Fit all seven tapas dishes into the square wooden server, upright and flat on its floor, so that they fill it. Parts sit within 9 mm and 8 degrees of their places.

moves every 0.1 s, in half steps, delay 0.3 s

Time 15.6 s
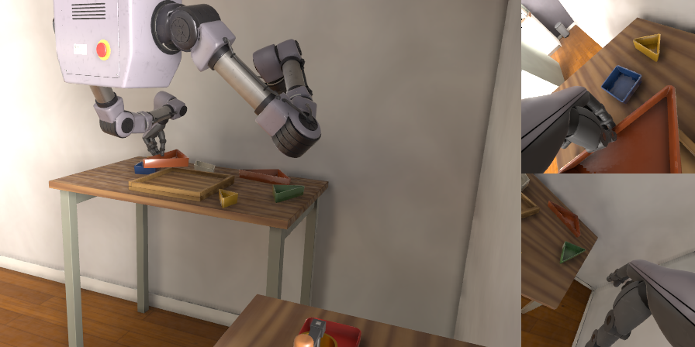C514 R525555589518597484553505585096t515488623i526605624m505606625r484606622l460602603e522546506 L401603711530594486586467462000t515461624i521447625m505447625r488458556l472461551e381562629

hold
hold
hold
L498500498
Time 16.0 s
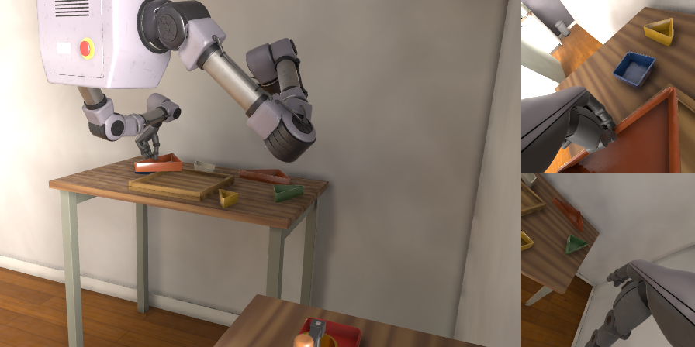C514 R521555579518597484553505585096t515488623i526605624m505606625r484606622l460602603e520546499 L399604701530594486586467461000t515461624i521447625m505447625r488458556l472461551e379562622

hold
hold
hold
L500506498500498498500
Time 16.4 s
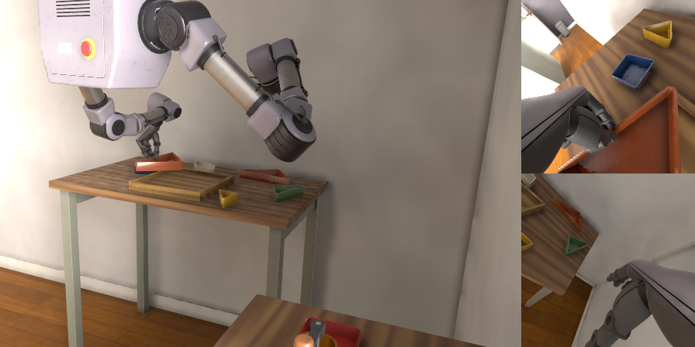C514 R522555580518597484553505585096t515488623i526605624m505606625r484606622l460602603e520546499 L399604702530594486586467461000t515461624i521447625m505447625r488458556l472461551e379562622

L500514498500498496500
L498524498500498496500
L498528500
L498530500
